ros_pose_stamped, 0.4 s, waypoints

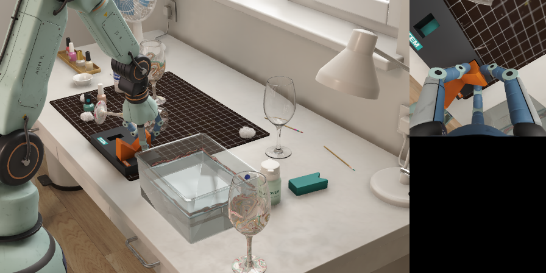R 370 194 65, 18 20 -96, 50 -86 -8, 23, tips 0 -24 146, 13 5 144, -18 11 146. Base. Camera -274 -1229 878, 45 77 -46, 86 -52 -3
pose: {position: {x: 0.3702, y: 0.1945, z: 0.0647}, orientation: {x: -0.959, y: -0.250, z: -0.115, w: 0.073}}
gripper: {position: 0.0234}
thumb: {thumb_x: 0.0000, thumb_y: -0.0240, thumb_z: 0.1460}
index: {index_x: 0.0126, index_y: 0.0053, index_z: 0.1438}
middle: {middle_x: -0.0185, middle_y: 0.0109, middle_z: 0.1456}
base: {forward: 0.0000, left: 0.0000, turn_left: 0.000}

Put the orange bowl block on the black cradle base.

pose: {position: {x: 0.3726, y: 0.2000, z: 0.0559}, orientation: {x: -0.963, y: -0.254, z: -0.080, w: 0.023}}
gripper: {position: 0.0081}
thumb: {thumb_x: -0.0005, thumb_y: -0.0029, thumb_z: 0.1357}
index: {index_x: 0.0083, index_y: 0.0008, index_z: 0.1407}
middle: {middle_x: -0.0018, middle_y: -0.0099, middle_z: 0.1326}
base: {forward: -0.0001, left: -0.0001, turn_left: 0.000}
